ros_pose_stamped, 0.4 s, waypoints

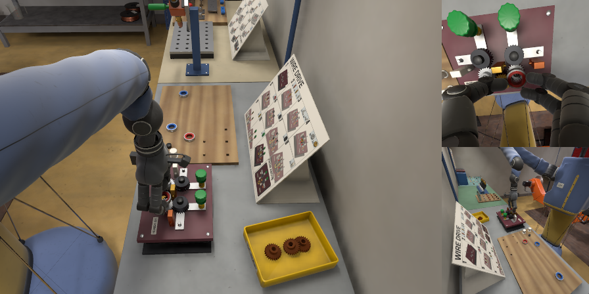R 574 -254 101, -1 0 -100, -41 -91 0, 27, tips 0 -25 159, 15 28 161, -15 20 159. Base. Camera 590 -725 730, 21 67 -71, 96 -29 1
pose: {position: {x: 0.5740, y: -0.2544, z: 0.1011}, orientation: {x: 0.977, y: -0.212, z: -0.003, w: 0.001}}
gripper: {position: 0.0270}
thumb: {thumb_x: 0.0000, thumb_y: -0.0254, thumb_z: 0.1590}
index: {index_x: 0.0152, index_y: 0.0278, index_z: 0.1608}
middle: {middle_x: -0.0152, middle_y: 0.0205, middle_z: 0.1586}
base: {forward: 0.0000, left: 0.0000, turn_left: 0.000}

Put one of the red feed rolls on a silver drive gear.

pose: {position: {x: 0.5749, y: -0.2547, z: 0.0761}, orientation: {x: 0.978, y: -0.209, z: -0.003, w: 0.000}}
gripper: {position: 0.0129}
thumb: {thumb_x: 0.0000, thumb_y: -0.0186, thumb_z: 0.1558}
index: {index_x: 0.0152, index_y: 0.0188, index_z: 0.1569}
middle: {middle_x: -0.0152, middle_y: 0.0194, middle_z: 0.1573}
base: {forward: 0.0001, left: 0.0001, turn_left: 0.001}
